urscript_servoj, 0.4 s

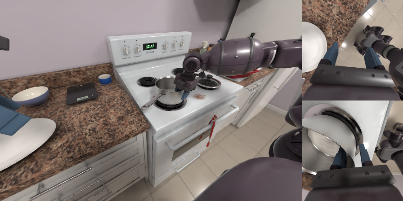R joints 57 99 -49 120 91 -72 -57, 539 -413 992, 12 1 -99, -99 -11 -12, 36. L joints 81 65 -33 130 101 -91 20, 493 124 1153, 10 -36 -93, -90 -43 7, 72. Torso joints 188. Camera 220 -44 1307, 68 -40 -61, -51 -86 0
servoj([0.9982, 1.7313, -0.8481, 2.0887, 1.5855, -1.2497, -0.9944]) # right
rq_move(157) # right
servoj([1.4106, 1.1335, -0.5775, 2.2763, 1.7710, -1.5931, 0.3561]) # left
rq_move(61) # left
set_torso([0.188])

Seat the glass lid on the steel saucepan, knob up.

servoj([1.0261, 1.7735, -0.8138, 2.0938, 1.6503, -1.2898, -1.0174]) # right
rq_move(148) # right
servoj([1.4111, 1.1341, -0.5768, 2.2773, 1.7717, -1.5931, 0.3568]) # left
